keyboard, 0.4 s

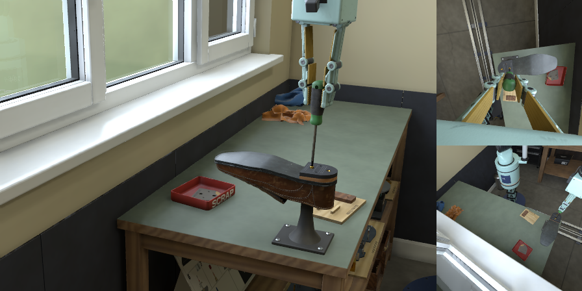R 232 285 1269, 1 100 1, -79 0 62, 31. Base. Camera 1429, 1 31 95, 100 -2 0

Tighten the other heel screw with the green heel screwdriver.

> a2 r3 w1 q25 x31
